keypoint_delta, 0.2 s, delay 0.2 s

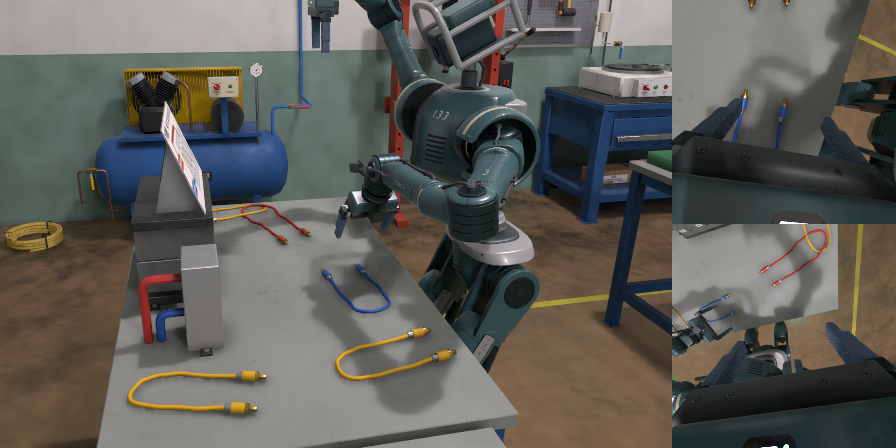R -39 149 1670, 0 100 0, -23 0 97, 110. L 66 544 1372, -20 86 47, 93 1 38, 110. Base. Camera 1517, 0 36 93, 100 -1 0

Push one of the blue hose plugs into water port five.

R500500500 L500507501464500484538501515 B500500500
